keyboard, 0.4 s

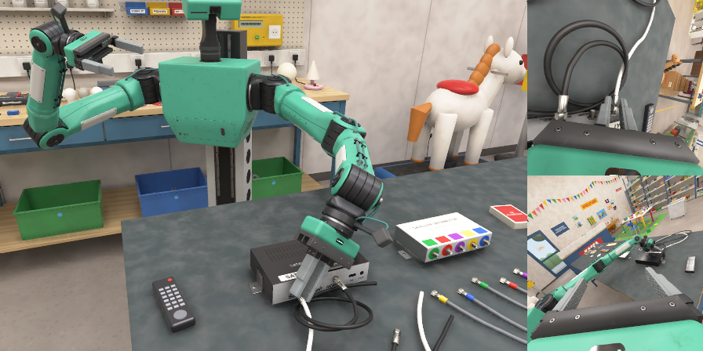R -330 114 955, 94 19 -29, -34 31 -89, 110. L 73 453 541, -48 74 -46, -72 -64 -27, 16. Camera 492, 1 40 92, 100 -1 0

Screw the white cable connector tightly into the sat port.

R> a1 L> a4 r1 s1 i6 q2 l27
